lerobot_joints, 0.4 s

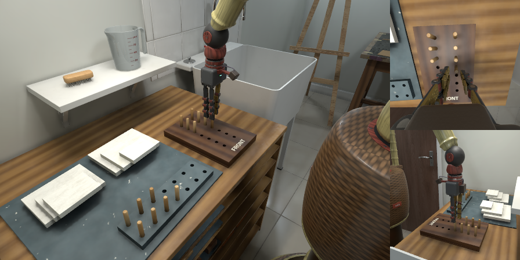R joints -3 27 35 88 0 30 -7, 598 33 847, 0 0 -100, 17 -98 0, 30. Torso joints 265. Base. Camera 42 613 1310, 62 -55 -56, -67 -75 -1
{"j1.pos": -3.2, "j2.pos": 26.7, "j3.pos": 35.3, "j4.pos": 87.7, "j5.pos": 0.5, "j6.pos": 29.7, "j7.pos": -7.2, "grip.pos": 23, "t1.pos": 265.2, "forward.pos": 0.0, "left.pos": 0.0, "turn_left.pos": 0.0}

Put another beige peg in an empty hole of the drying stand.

{"j1.pos": -11.8, "j2.pos": 21.8, "j3.pos": 36.5, "j4.pos": 92.9, "j5.pos": 0.0, "j6.pos": 28.7, "j7.pos": 1.5, "grip.pos": 23, "t1.pos": 265.2, "forward.pos": 0.0, "left.pos": 0.0, "turn_left.pos": 0.0}
